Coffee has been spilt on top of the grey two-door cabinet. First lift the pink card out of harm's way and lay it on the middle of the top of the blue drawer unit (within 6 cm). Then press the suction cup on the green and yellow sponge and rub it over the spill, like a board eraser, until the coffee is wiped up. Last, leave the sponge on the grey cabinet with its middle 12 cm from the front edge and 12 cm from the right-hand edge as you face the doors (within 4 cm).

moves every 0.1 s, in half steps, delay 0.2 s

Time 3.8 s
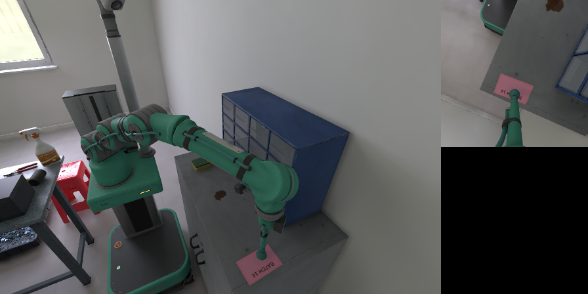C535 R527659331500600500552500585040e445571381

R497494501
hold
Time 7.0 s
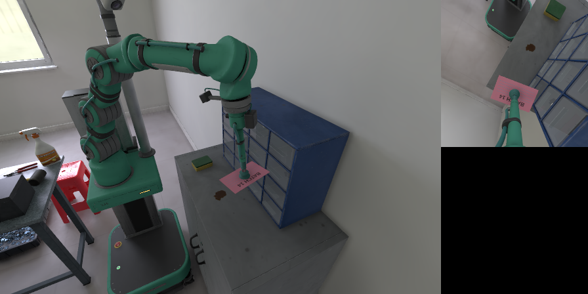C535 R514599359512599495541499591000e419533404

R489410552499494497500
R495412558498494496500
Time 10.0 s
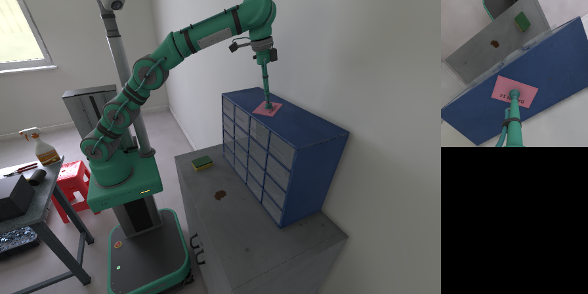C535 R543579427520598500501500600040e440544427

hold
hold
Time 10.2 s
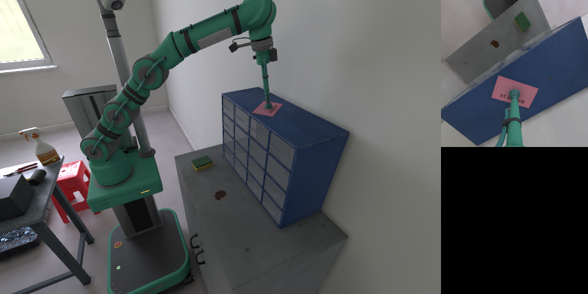C535 R543580427520598500501500600040e439544427

R492486498
R484472495499500497500
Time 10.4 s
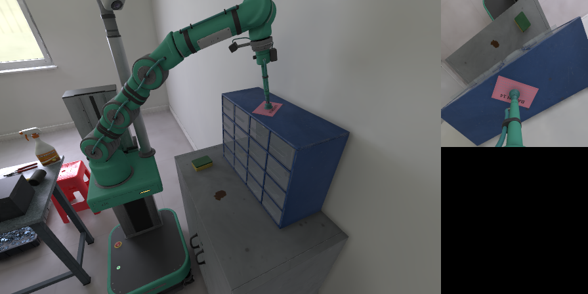C535 R543580427520598500501500600040e439544427

R462456493500504496500
R439450493500508496500
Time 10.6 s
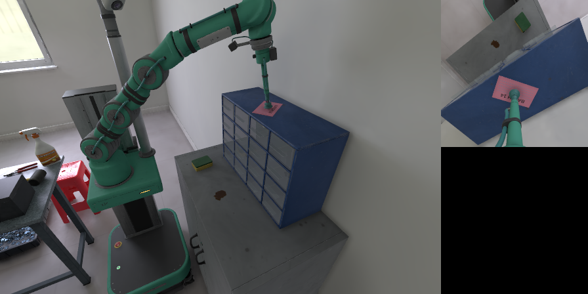C535 R542578426520598500501500600040e439544427

R422460494501512498500
R413478496502514504500
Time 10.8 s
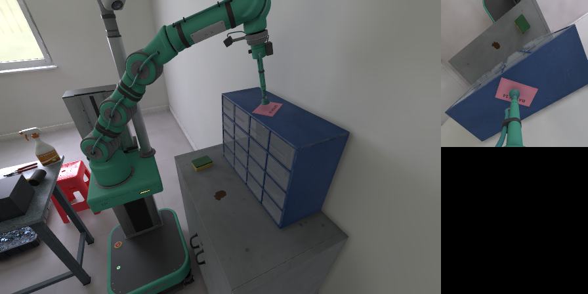C535 R538573426522598500503500600040e435540427

R408488497501516506500
R401488497503518507500
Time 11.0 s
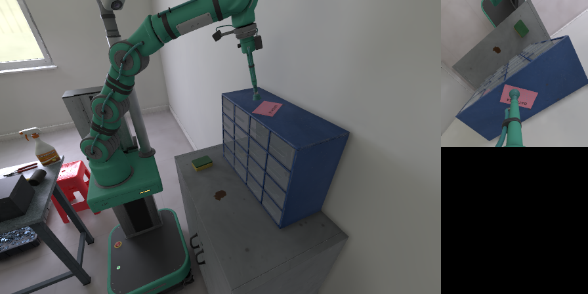C535 R529570425522597499507499600040e425532427

R394494500503518507500
R396506501502520508500
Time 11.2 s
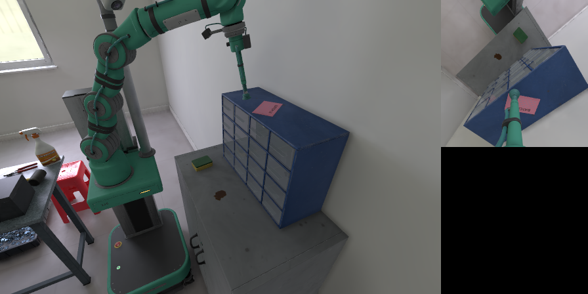C535 R519569425521598498514499599040e414526427

R402524510504522509500
R411544515504524509500
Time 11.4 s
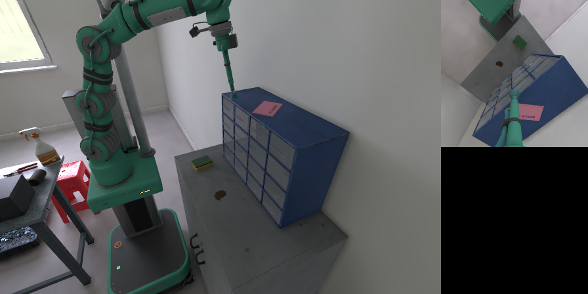C535 R507569425519598498521498598040e403522427

R424564521503524511500
R439576526504522509500
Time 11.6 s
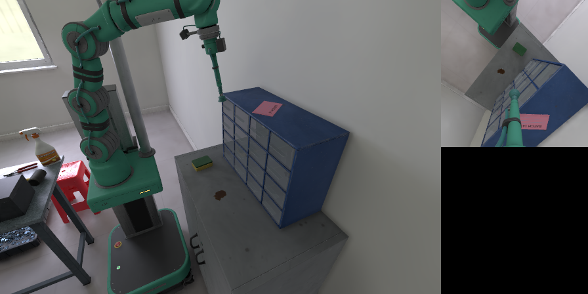C535 R497572426516599498529497596040e394519428

R454586528504520509500
R466590528503518507500
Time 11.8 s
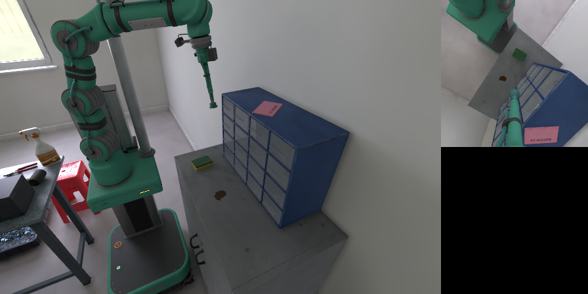C535 R490580429512599497538498593040e386518428

R474594531503518507500
R477594530503518507500
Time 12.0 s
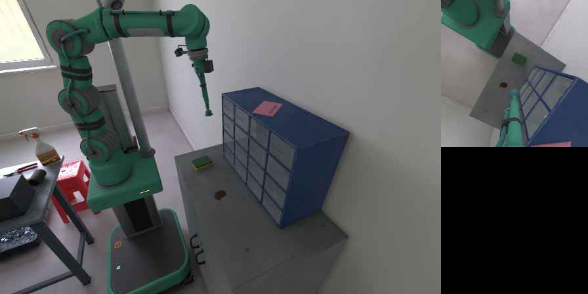C535 R485590432509600498545498589040e382517428

R478594531503516507500
R478594531502516504500
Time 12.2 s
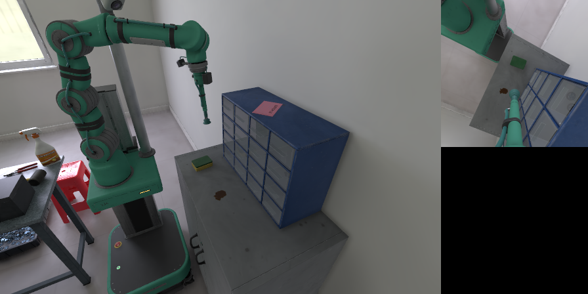C535 R483600436507600498551498586040e381518429

R478592531502516504500
R478592531504516505500
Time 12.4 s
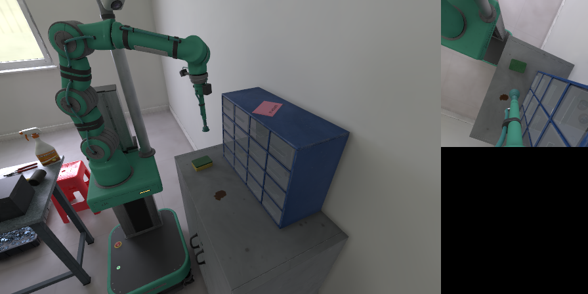C535 R481611439504600498556499583040e383518429

R477594533504516505500
R475594534503514502500
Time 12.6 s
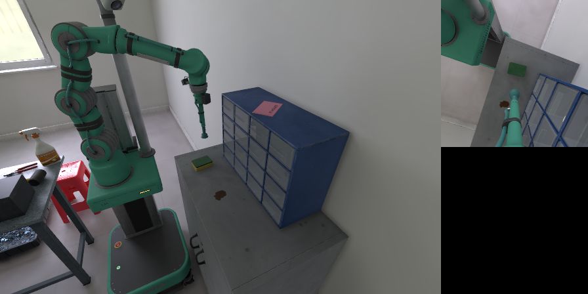C535 R478621443502600498561500579040e384519430

R476590535502510501500
R477586533
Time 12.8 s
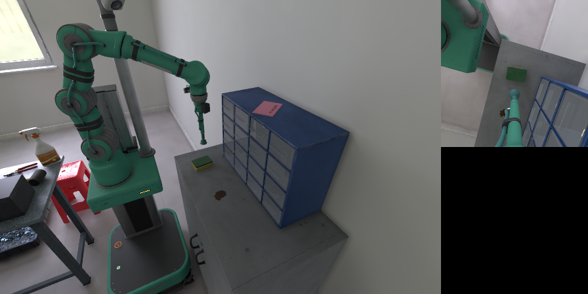C535 R476632446500600499566501575040e386520431

R480570528
R485546517
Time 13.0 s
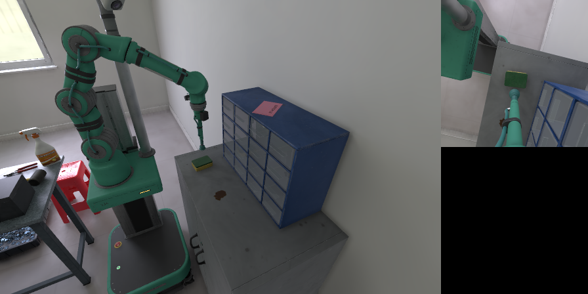C535 R473642450500600499568501573040e389522432

R490524508
hold
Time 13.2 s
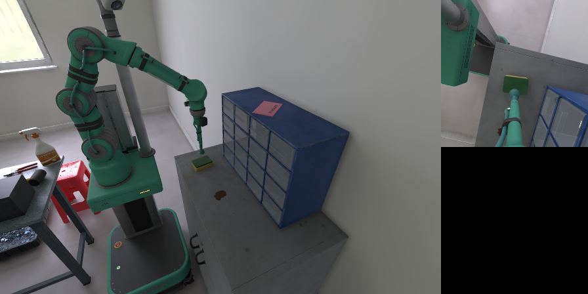C535 R472649453500600499568501573040e391523433

hold
hold
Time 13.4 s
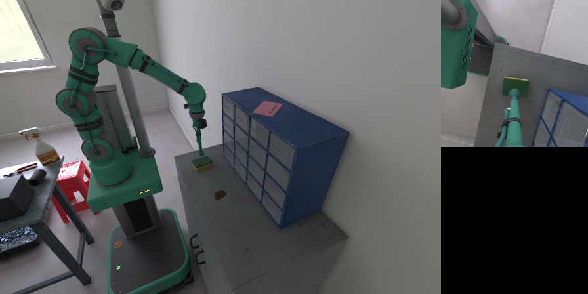C535 R471651454500600499568501573040e392523434

R498498499
R497504501
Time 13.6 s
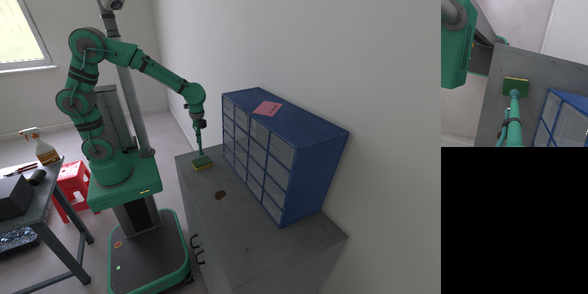C535 R471651454500600500568500573040e392523434

R499512502
R498526503
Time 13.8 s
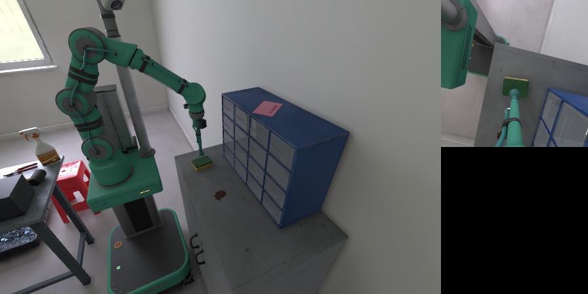C535 R471651454500600500568500573040e392523434

R499540506
R497542505
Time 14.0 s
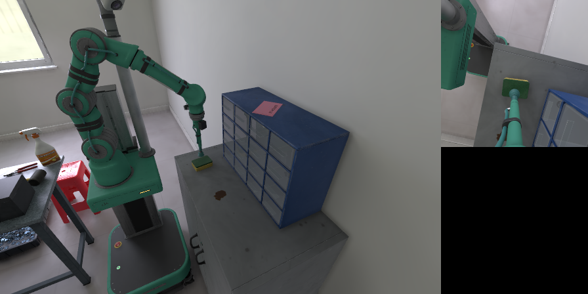C535 R471653454500600500568500573040e393524434

R497534501
R498524499
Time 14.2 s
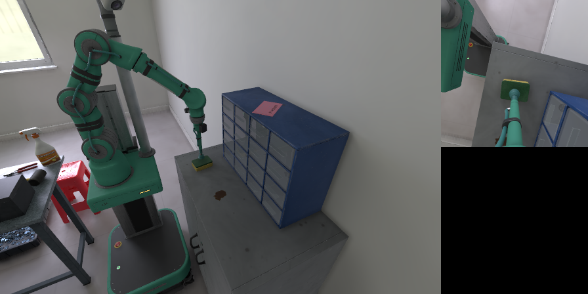C535 R471658455500600500568501573040e395525435

R498520499
R498512499
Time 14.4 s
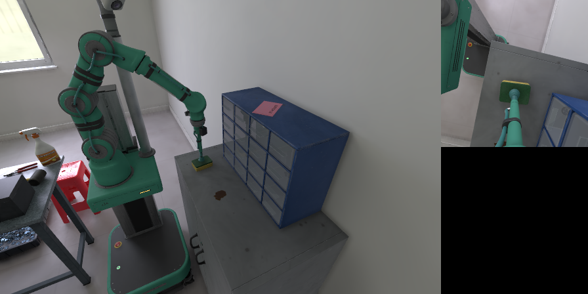C535 R471662455500600499568501573040e397526435

R498504499
hold
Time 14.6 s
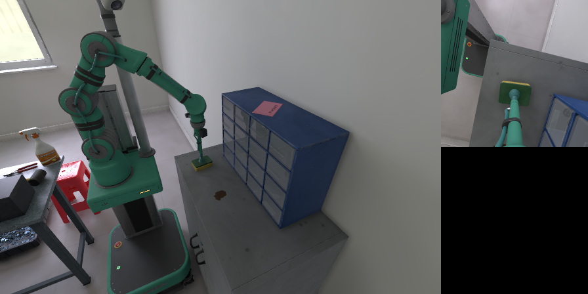C535 R471664455500600500568501573040e398526436

R498500499
hold
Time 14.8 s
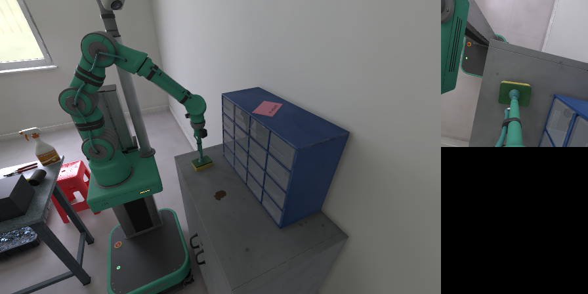C535 R471664455500600500568500573040e399527436

R498500499500486500500
R498500499500462500500
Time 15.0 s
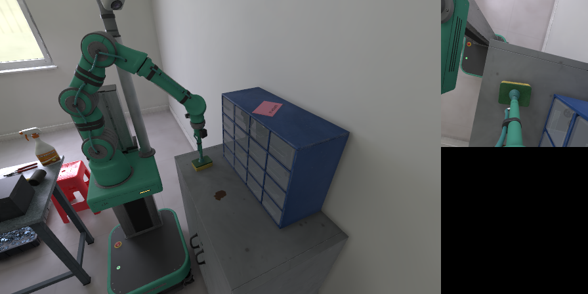C535 R471664455500600500568500573040e399527436

R498498499500440500500
R498498499502426501500
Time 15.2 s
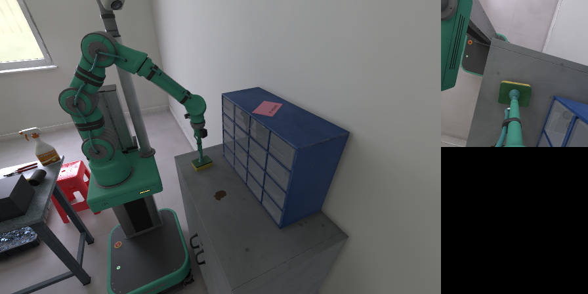C535 R471664455500600500562500579040e399527436

R498500499502420501500
R499500497500416500500
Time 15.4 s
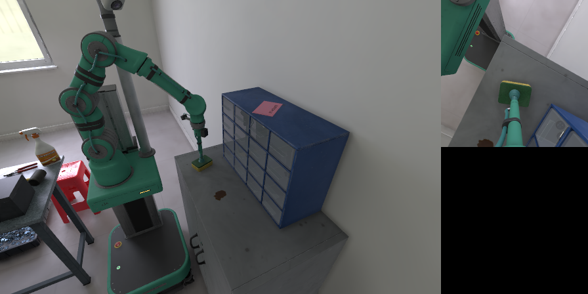C535 R471664455500600500540500591040e399526436

R498500499500416500500
R498500499500416500500
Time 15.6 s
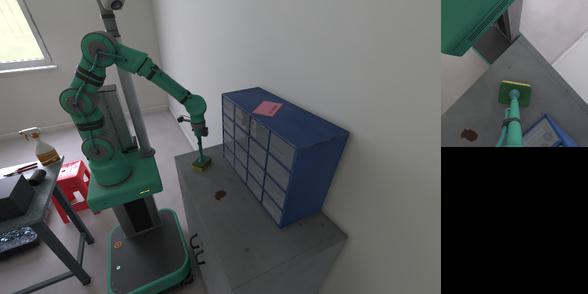C535 R471664455500600500511500599040e399526436

R499498497500426500500
R502498492500454500500
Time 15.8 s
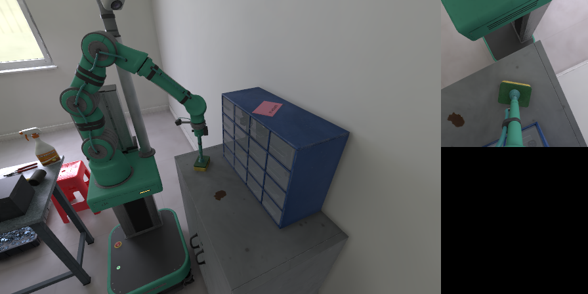C535 R471664455499600500479500598040e399526436

R505500484500476500500
R506500478500482500500
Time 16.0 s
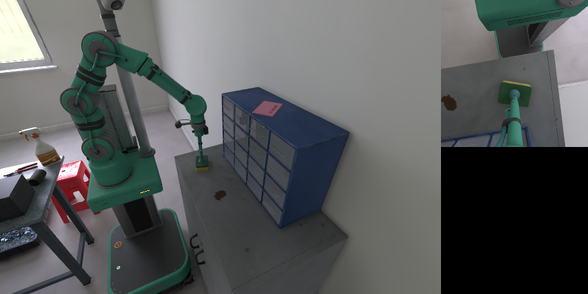C535 R471664455499600500456500590040e399526436

R509498475501482498500
R510498473499482497500
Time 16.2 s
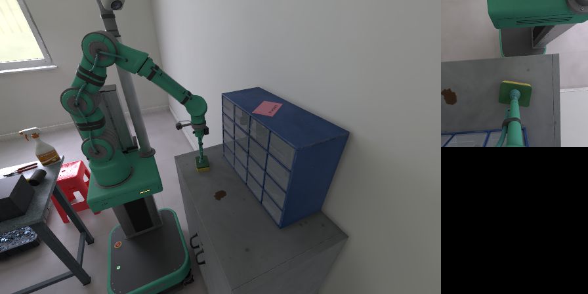C535 R472664453499600500449499586040e400526435

R508500472498482499500
R510500469500484500500
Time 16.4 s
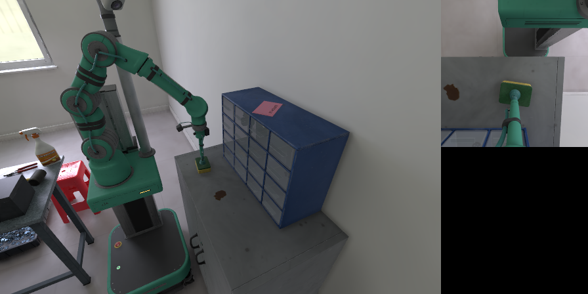C535 R473664451500600501443499582040e400526435

R514500462500486500500
R521500443
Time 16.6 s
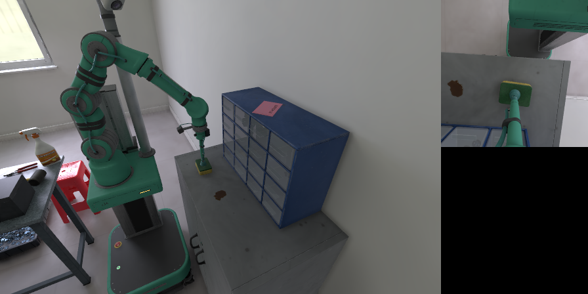C535 R474664448500600500438500578040e400526434

R527500425
R532498418
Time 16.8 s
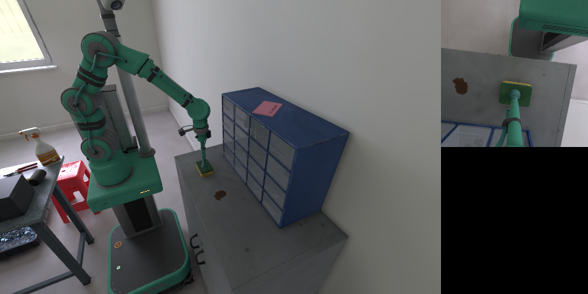C535 R476664443500600500434500575040e401526433

R533498417
R532500418
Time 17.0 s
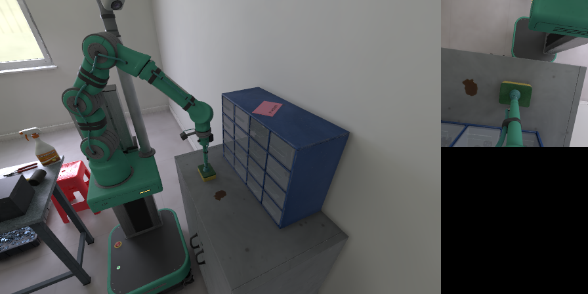C535 R479664435500600501434499576040e404527430

R532500418
R532500418
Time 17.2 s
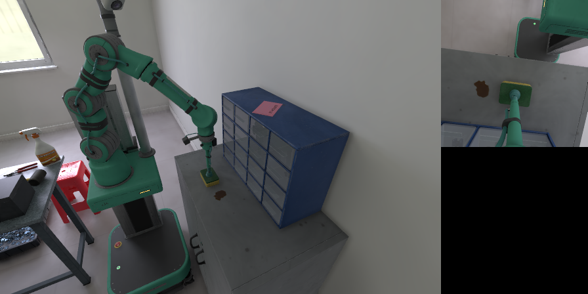C535 R483664426500600501434499576040e406528428

R532500418
R533498419
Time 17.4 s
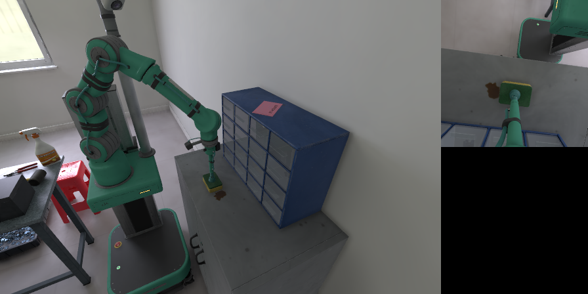C535 R487664417500600501434499576040e409529425

R535498420
R533500424
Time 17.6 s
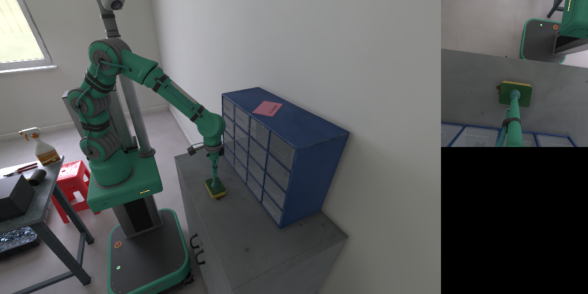C535 R490664408500600501434499576040e413531421

R527500437
R518498464
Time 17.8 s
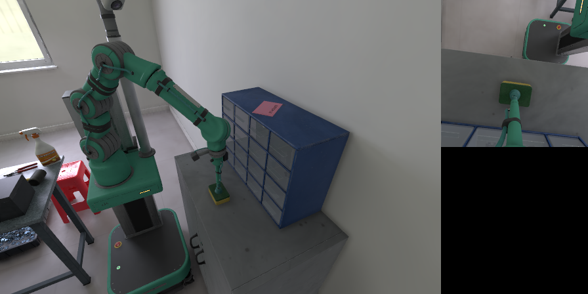C535 R494664400500600501435499576040e416532418

R508498498
R499500537
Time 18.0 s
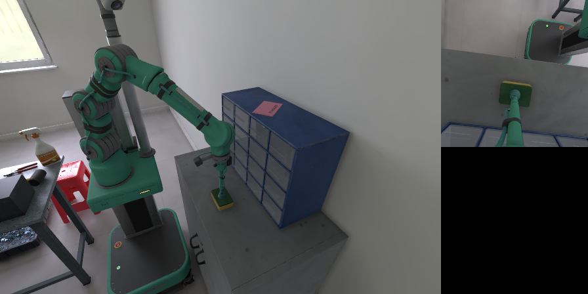C535 R497664394500600501434499576040e419534415

R491500565
R480498579
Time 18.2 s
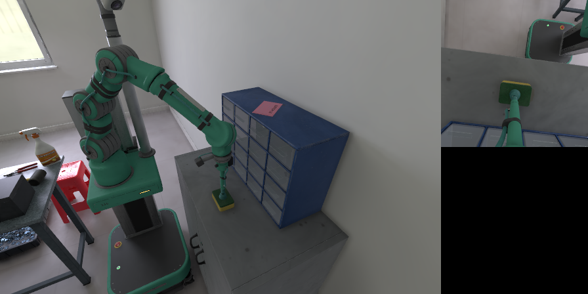C535 R498664395500600500435500576040e420535414

R473498578
R474500561
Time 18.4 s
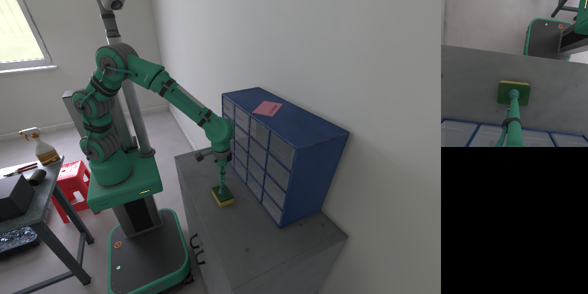C535 R497664403500600500435500576040e419534417

R479500534
R494500491
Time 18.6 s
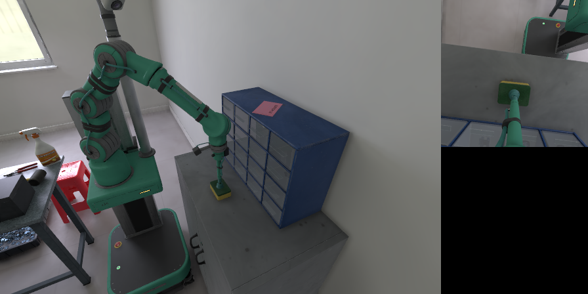C535 R494664411500600500434501576040e416532421

R508498456
R520498430
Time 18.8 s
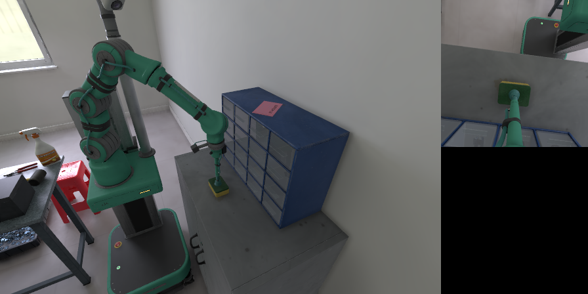C535 R492664413500600500434500576040e414531423

R526500420
R530500417
